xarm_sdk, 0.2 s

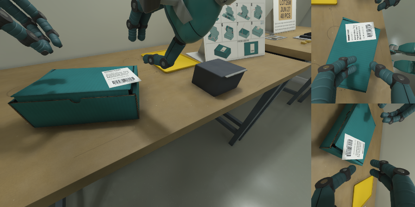R 454 25 168, 54 60 -59, 43 41 81, 30, tips 0 -24 145, 12 23 146, -12 22 146. L 435 211 178, 4 -42 -91, -94 -32 11, 28, tips 0 23 146, 12 -22 147, -12 -22 147. Base. Head 0 40. Camera 193 0 235, 77 0 -64, 0 -100 0
right.set_servo_cartesian([453.6, 25.4, 168.3, 126.2, -2.0, 136.3])
right.set_gripper_position(201)
right.move_thumb(0.0, -24.3, 145.2)
right.move_index(11.5, 23.4, 146.3)
right.move_middle(-11.5, 22.0, 146.4)
left.set_servo_cartesian([435.1, 210.7, 177.6, 173.2, -24.2, -68.3])
left.set_gripper_position(186)
left.move_thumb(0.0, 22.8, 145.6)
left.move_index(11.5, -22.2, 146.7)
left.move_middle(-11.5, -21.8, 146.7)
base.move(0.0, 0.0, 0.0)
head.move(0.2, 40.1)

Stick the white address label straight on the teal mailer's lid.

right.set_servo_cartesian([430.5, -1.8, 144.1, 118.9, -3.9, 136.9])
right.set_gripper_position(166)
right.move_thumb(0.0, -21.4, 145.2)
right.move_index(11.5, 20.5, 146.3)
right.move_middle(-11.5, 19.6, 146.4)
left.set_servo_cartesian([467.7, 180.7, 152.8, 168.6, -43.6, -71.1])
left.set_gripper_position(126)
left.move_thumb(0.0, 17.8, 145.6)
left.move_index(11.5, -17.2, 146.7)
left.move_middle(-11.5, -16.8, 146.7)
head.move(0.1, 40.1)
